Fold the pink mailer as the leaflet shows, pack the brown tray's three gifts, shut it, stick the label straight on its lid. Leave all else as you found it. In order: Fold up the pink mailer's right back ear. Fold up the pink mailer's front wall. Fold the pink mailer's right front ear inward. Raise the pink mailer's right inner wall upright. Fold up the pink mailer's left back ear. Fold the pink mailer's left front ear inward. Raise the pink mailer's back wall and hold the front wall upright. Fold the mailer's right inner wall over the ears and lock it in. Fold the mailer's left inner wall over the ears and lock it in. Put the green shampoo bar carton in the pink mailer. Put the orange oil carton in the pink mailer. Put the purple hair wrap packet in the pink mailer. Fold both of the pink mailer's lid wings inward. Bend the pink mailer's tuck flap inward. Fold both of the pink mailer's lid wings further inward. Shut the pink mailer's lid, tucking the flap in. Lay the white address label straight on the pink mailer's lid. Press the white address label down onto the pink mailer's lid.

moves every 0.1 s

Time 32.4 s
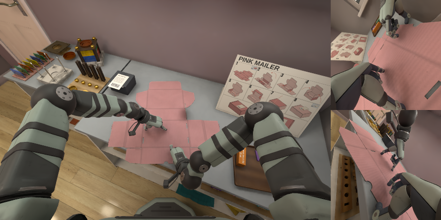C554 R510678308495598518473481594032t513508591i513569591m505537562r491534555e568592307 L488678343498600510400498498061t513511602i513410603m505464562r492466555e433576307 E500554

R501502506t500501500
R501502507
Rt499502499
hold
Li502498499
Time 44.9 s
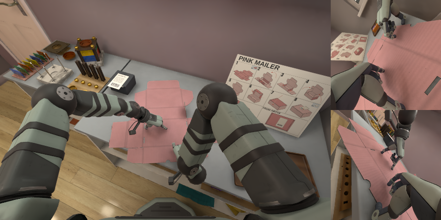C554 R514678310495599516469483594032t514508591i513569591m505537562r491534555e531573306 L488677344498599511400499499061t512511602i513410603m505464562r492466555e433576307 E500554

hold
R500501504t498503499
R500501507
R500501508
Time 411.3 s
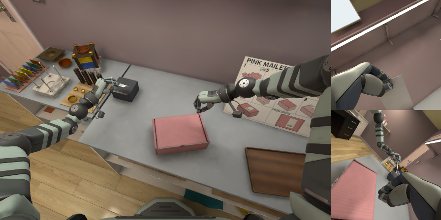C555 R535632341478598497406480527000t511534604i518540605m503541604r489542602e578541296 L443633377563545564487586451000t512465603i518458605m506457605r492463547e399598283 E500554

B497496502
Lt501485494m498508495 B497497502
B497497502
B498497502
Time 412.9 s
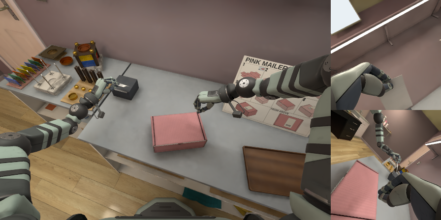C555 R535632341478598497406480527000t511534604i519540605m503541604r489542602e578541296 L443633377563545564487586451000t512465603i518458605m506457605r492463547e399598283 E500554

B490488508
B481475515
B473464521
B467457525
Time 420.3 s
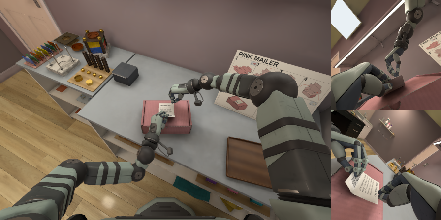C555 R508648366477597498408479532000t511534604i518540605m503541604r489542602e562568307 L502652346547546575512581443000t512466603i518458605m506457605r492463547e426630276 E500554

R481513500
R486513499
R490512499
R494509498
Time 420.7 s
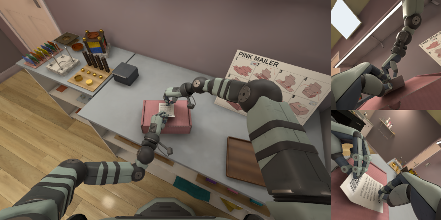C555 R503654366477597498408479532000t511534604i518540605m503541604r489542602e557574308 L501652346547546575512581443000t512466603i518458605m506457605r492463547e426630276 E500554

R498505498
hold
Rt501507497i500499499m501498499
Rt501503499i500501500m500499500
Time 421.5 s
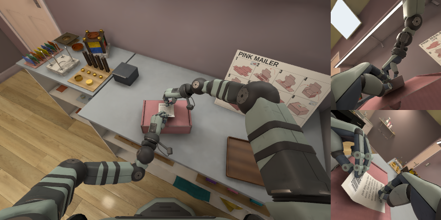C555 R502655366477597499408479532000t511535603i518539604m504541604r489542602e557575308 L501652346547546575512581443000t512466604i518458605m506457605r492463547e426630276 E500554

R501503498t503516494i499494497m501496498
R500504498t504518493i499492496m500495498
R500504498t504520491i498491495
Rt504522489i497491495m500494497
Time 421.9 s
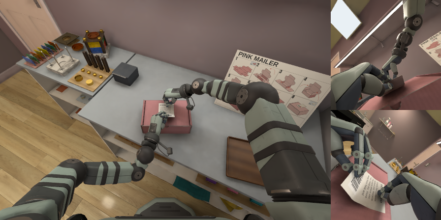C555 R502655367477597499408479532000t511539603i519536603m503540604r489542602e557576308 L501652346547546575512581443000t512466604i518458605m506457605r492463547e426630276 E500554

R501505498t505523488i496491495m501493497
hold
Rt504520489
Rt504520489i497489494
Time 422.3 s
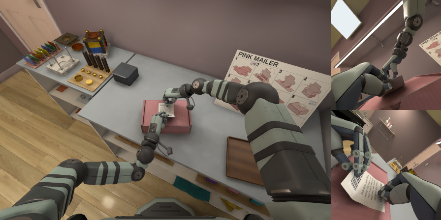C555 R502655367477597499408479532000t512541602i518537604m505540604r489542602e557576308 L501652346547546575512581443000t511466604i518458605m506457605r492463547e426630276 E500554

hold
hold
Rt503517491i498491496m498495498 L500499500t501493497i500505498m499504498
Rt501509495i499496498m498497499 L500498501t500499500i500501500m500501500
Rt500500499i501500500m498500501 L500496502t500501500i500499500m500499500
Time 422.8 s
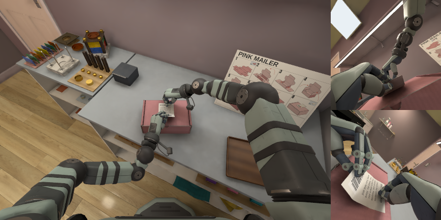C555 R502655367477597499408479532000t511541602i517538604m503541604r489542602e557576309 L501652346547546575512581443000t512466604i518458605m505457605r492463547e426630277 E500554

Rt500497500i502503501m499501502 L500496503
Rt500497500m499502502 L499496502t500501500i500499500m500499500
R502506498i501503501 L499496501i500497501m500498500
Rt499498500 L499497499t500504500i499492500m500494500
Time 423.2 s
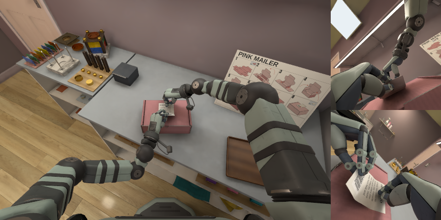C555 R502655367477597499408478532000t511538602i519538604m503540604r489542602e557576309 L501650347547546575512581443000t512469604i518458605m506456605r492463547e425629277 E500554

R502505498 L499498496t500509500i500485499m500491500r500501504
Ri501503501m499503502 L498498492t500510499i501489500
L498498490t501508499i502494500r500501504
R502505498i502503501m499503503 L497497486r500501504e495503493
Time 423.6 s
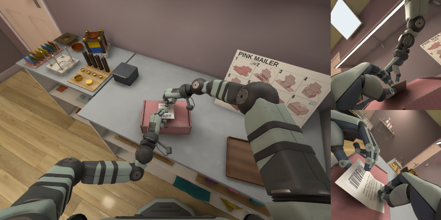C555 R502655366477597499408478532000t511538602i519539604m503540603r489542602e557576308 L500650345547546575512581443020t511479604i519445606m506447605r492464551e424629276 E500554

Rt500498500i502503501m499504503 L497497485r500501504e493504490
L496497485t503500500r500501503e493504490
Rt501508496i500498499m499501501 L493497488t502499500i501500500r500501502e491503490
Rt503517491i498492496m500497499 L486496492t501498500e485501488
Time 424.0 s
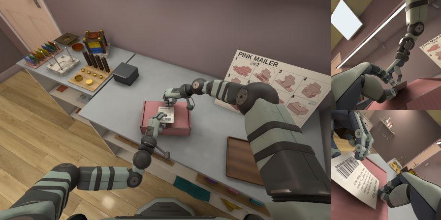C555 R502655367477597499408479532000t511538601i520538604m502540604r489542602e557576309 L498649340547546575512581443021t513480604i519446605m506447605r492466555e421631272 E500554

Rt504521489i498490495m501495498 L479496495t500497500e479498487
Rt504519490 L474497498e476493490
Rt504518491i498493496 L472498501t500498500e477490494
Rt505517492i501491495 L473502504
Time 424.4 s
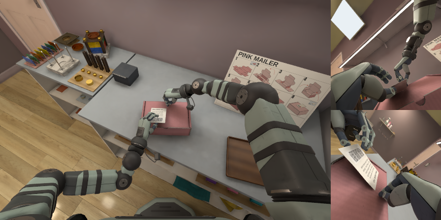C555 R503655367477597499408479532000t509543599i515536603m501542604r489543602e557576309 L488647339547546575512581443019t514478604i520446605m506447605r492466555e411629268 E500554

R500506498t504510496i503495498m502495499 L476506507t499498501
Rt503502499i504500500m501498500 L483509507
Rt501494502i503507503m501500502 L490510504
R501505497i500505502m500501502 L496509501
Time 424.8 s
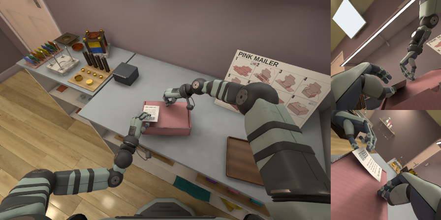C555 R502655367477597500408479532000t512542600i520537604m502540603r489542602e557576309 L480651341547546575512581443017t513476605i520446605m506447605r492466555e407626267 E500554

Rt499495501 L499507500
Rt498496501i501502501 L501504499
L501501499t499501500
Rt498496501i501502501
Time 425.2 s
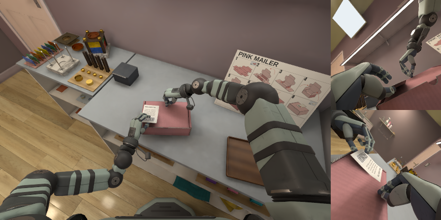C555 R502655367477597500408479532000t512541600i520539605m503540604r489542602e557576308 L480653341547546575512581443017t512476605i520446605m506447605r492466555e408627267 E500554

Lt500501499
hold
Ri501503501
Rt497496501
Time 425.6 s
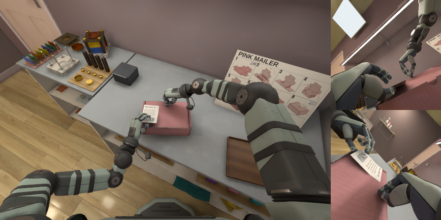C555 R502655367477597499408479532000t512541600i520539605m503540604r489542602e557576308 L480653341547546575512581443017t512476604i520446605m506447605r492466555e408627267 E500554

Ri502503501 L500501499
L500503499t501501500
L500505499
L501506499
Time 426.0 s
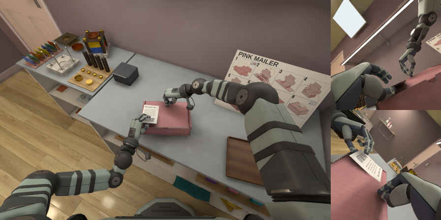C555 R502655367477597500408479532000t512541600i521540605m503540604r489542602e557576309 L480654341547546575512581443016t513475604i520446605m506447605r492466555e408627267 E500554

L501507499t500501501
Rt497496501 Lt499503501
Rt497496500 Lt499506502
R501506497 Lt498507502
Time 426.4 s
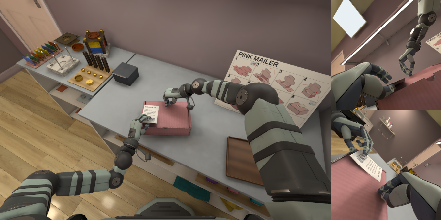C555 R503655368477597500408479532000t512540599i521540605m503540604r489542602e557577309 L480655341547546575512581443013t514472604i520446605m506447605r492466555e409628267 E500554

Lt498508502
Lt498509501
Lt498509501
R501506494 L501504501t497510501
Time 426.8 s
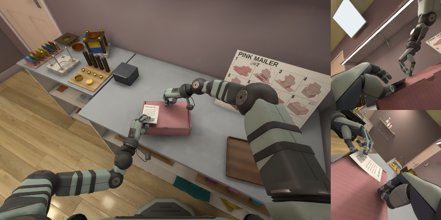C555 R502655368477597500408478532000t512539599i522541605m503540604r489542602e557577309 L480655341547546575512581443014t514473604i520446605m506447605r492466555e409627267 E500554

R501506490m500502501 L501505501
R501505485 Lt497511500
R501505483
R501504482 Lt496512500
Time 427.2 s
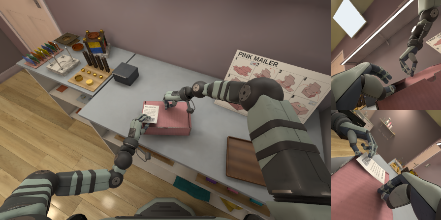C554 R503655363477597500408478532000t512539599i522541605m503540603r489542602e557572309 L480654341547546575512581443014t514473603i520446605m506447605r492466555e408627267 E500554

R501504482t496497502 Lt496513501
R500504483
R500504483i499500500m500501501 Lt495514501
R501504482
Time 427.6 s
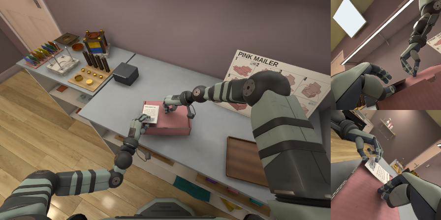C554 R502655356477597499408478532000t512540600i521541605m503540604r489542602e558567309 L480654341547546575512581443015t514474603i520446605m506447605r492466555e408627267 E500554

R501504482 Lt495514501
R501503483 L501505499t495514501
R501504483
R501504483
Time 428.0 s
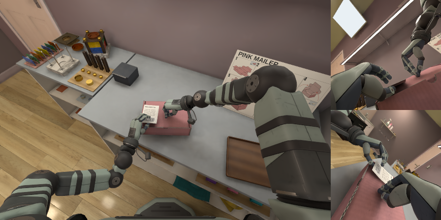C555 R503656350477597499408478532000t512540600i521541605m503540604r489542602e558563308 L480654341547546575512581443017t513475604i520446605m506447605r492466555e408627267 E500554

R500503482499499499500 L501506499t495512501
R500503484
R501503489
R501503494 L500505499t496511501
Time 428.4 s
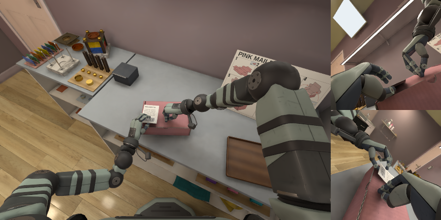C555 R503656345478597499408479532000t512540600i521541605m503540604r489542602e557560307 L480654341547546575512581443017t513476604i520446605m506447605r492466555e408627267 E500554

hold
Lt496510501
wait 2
R501500497t496495501i500501500m500502501r500502500 L501502499t496514500i500496500m500495500
R502495497t496488502i501507502m500509502r500508500 L500498499t497518500i500493500m500493500
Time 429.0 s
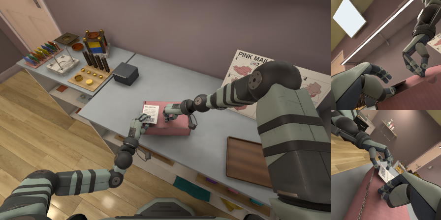C555 R503655344478597499408479532000t512539600i521541605m503541604r489543602e557560307 L480653341547546575512581443021t512478604i520444605m506445605r492466555e408627267 E500554

R505488498t496479502i501516503m500518503r500516500 L498491499t497519500m500493500
R510480499t497478502i501518502m499519502 L494485497
R520477498t500486501i499515501m501512500r501508500 L485479496t499510499
R531477497t501494501i499509499m501506499r500506500 L475476495t501497500
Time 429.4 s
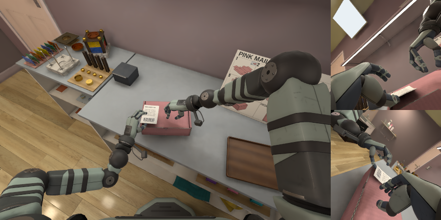C555 R509647344478597499408479532027t508518602i521556608m503559606r490558602e561553305 L476647340547546575512581443043t510495604i520439606m506439605r492466555e404623266 E500554

R540478496t502498501i499505498 L466476494t503490501
R545480497t502500501i499504498 L461477494t503488501
R548480497i499502499 L461479494e470472482
R548480496t502501501i499501499 L464482494
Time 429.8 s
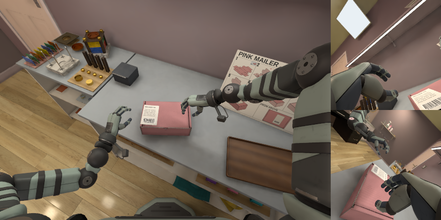C555 R529639343478597499408479532031t510517603i519561607m504561605r489561602e572545300 L459638338547546575512581443032t513483605i520439606m506439605r492466555e390611260 E500554

R546481496i499500499 L473486495
R541483497 L482490497
R531487498 L492495498
R520492499i499500500 L498498499
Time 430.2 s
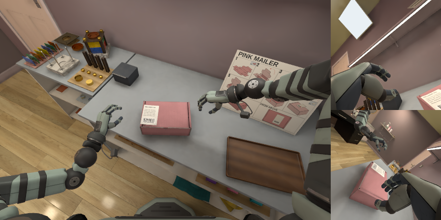C555 R544632342478597499408479532031t512518604i519561606m504561605r489561602e581541295 L453634337547546575512581443031t513482605i520439606m506439605r492466555e384605256 E500554

R510496499t501500501
R503498499
hold
hold
hold
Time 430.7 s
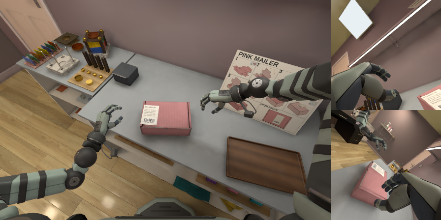C555 R545632342478597498408479532031t512518605i518561606m504561605r489561602e583541294 L453634337547546575512581443031t513482605i520439606m506439605r492466555e385605256 E500554

hold
L501500499
hold
L501500499
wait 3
Rt504502500i500504500
Rt524512498i501519499m500510502r500504501
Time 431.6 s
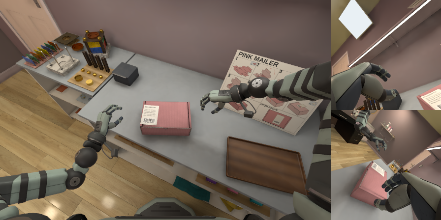C555 R545632342478597498408479532031t515518605i518563606m504561606r489561602e583541294 L453634337547546575512581443031t513482605i520439606m506439605r492466555e385605256 E500554

Rt540530488i502537493m500527502r499520501
Rt540546474i504551479m500554490r498539495
Rt519554463i504541478m500555481r497550484
Rt498545466i502522485m500539479r497540480
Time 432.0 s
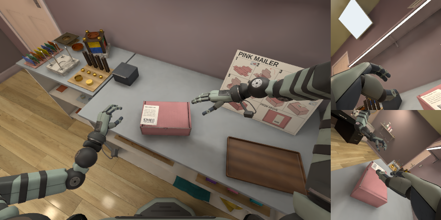C555 R545632342478597498408479532036t561568576i522615587m503618596r487607595e583541294 L453634337547546575512581443031t513482605i520439606m506439605r492466555e385605256 E500554

Rt487528479i501509491r498522484
Rt493509494i501502498m500504496
Rt495498505i501495505m500480514r500494504
Rt493491511i502484513m501433515r503455518
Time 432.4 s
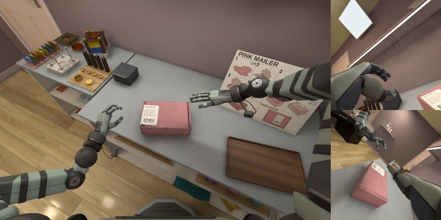C555 R545632342478597498408479532020t549584566i523616586m503616597r486615588e583541294 L453634337547546575512581443031t513482605i520439606m506439605r492466555e385605256 E500554

Rt487486514i502479516m501410482r505419498
Rt479484511m501431452r506423463
Rt483490506i501491505r503455451
Rt491496500i500492504
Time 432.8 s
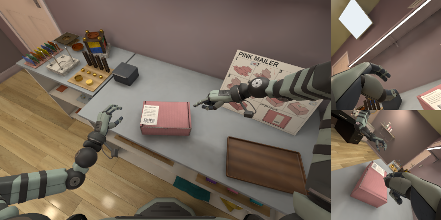C555 R545632342478597498408479532000t528569579i525597600m505534558r492531558e583541294 L453634337547546575512581443031t513482605i520439606m506439605r492466555e385605256 E500554

Rt498497500m500500493
Rt500497501m500500497r500500495
R497501498r500500496
R492504498501499501500t500498501
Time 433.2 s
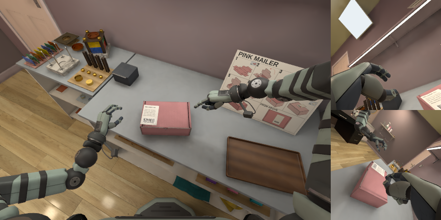C555 R544632342478597498408479532000t528566579i524592602m505534554r492531550e582541294 L453634337547546575512581443031t513482605i520439606m506439605r492466555e385605256 E500554

R484509498502499502500t500499500
R475515498503498503500
R468519497504497504500
R463521497504497505500
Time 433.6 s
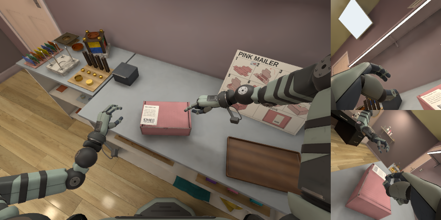C555 R533639342473596502408473528000t528565579i524592602m505534554r492531549e579546298 L453634337547546575512581443031t513482605i520439606m506439605r492466555e385605256 E500554

R461522496504496505500
R461522496505496505500
R463522496505497504500
R467521496504497504500
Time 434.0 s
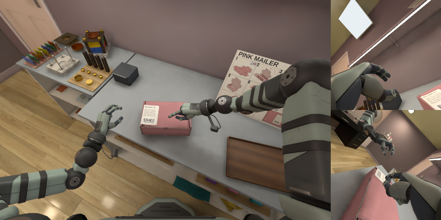C555 R516649341466594506408466521000t528565579i524592602m505534554r492531549e572556304 L453634337547546575512581443031t513482605i520439606m506439605r492466555e385605256 E500554

R473520497503498503500
R481520498502499502500
R489518498
R494516498501500501500
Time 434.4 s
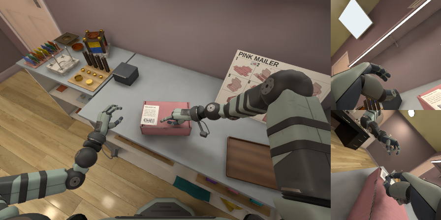C555 R509657340464593507409463518000t528565579i524592602m505534554r492531549e568565307 L453634337547546575512581443031t513482605i520439606m506439605r492466555e385605256 E500554

R497512499
R498508499
R499505499
hold
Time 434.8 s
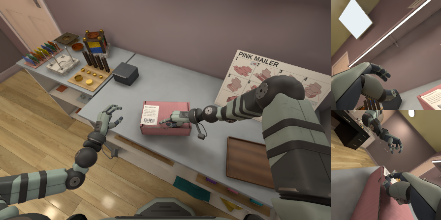C555 R507661340463593508409462518000t528565579i524592602m505534554r492531549e567570307 L453634337547546575512581443031t513482605i520439606m506439605r492466555e385605256 E500554

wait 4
R502499499
hold
hold
hold
R501500499
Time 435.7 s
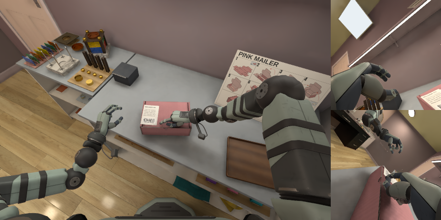C555 R508661340463593508409462518000t528565579i524592602m505534554r492531549e567570307 L453634337547546575512581443031t513482605i520439606m506439605r492466555e385605256 E500554

R501501499
R500502499
R500502499
R501502499
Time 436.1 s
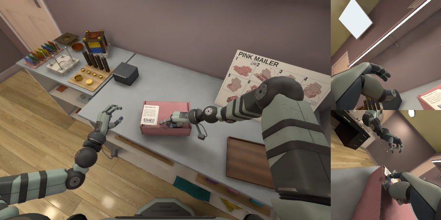C555 R508662340463593508409462518000t528565579i524592602m505534554r492531549e567571307 L453634337547546575512581443031t513482605i520439606m506439605r492466555e385605256 E500554

R501502499
R501502499
R501499499i500499500
hold
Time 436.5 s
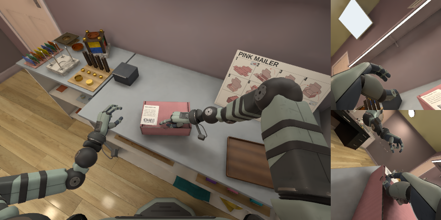C555 R508662340463593508409462518000t528566579i525593602m505534554r492531549e567571307 L453634337547546575512581443031t513482605i520439606m506439605r492466555e385605256 E500554

hold
Ri499499500
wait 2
R499499499
R497499499
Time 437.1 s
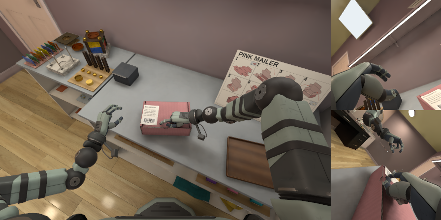C555 R507662340463593508409462518000t528566579i524592602m505534554r492531549e567571307 L453634337547546575512581443031t513482605i520439606m506439605r492466555e385605256 E500554

R495499500
R495499500
R495499500
R495499499i501500500
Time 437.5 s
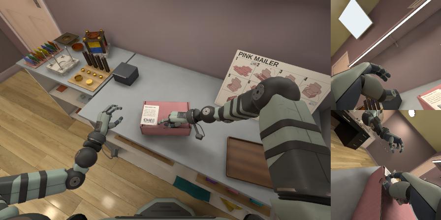C555 R505662340463593508409462518000t528566579i524592602m505534554r492531549e565571307 L453634337547546575512581443031t513482605i520439606m506439605r492466555e385605256 E500554

R495499499
R496498499
R497497500
R498498499i500501500
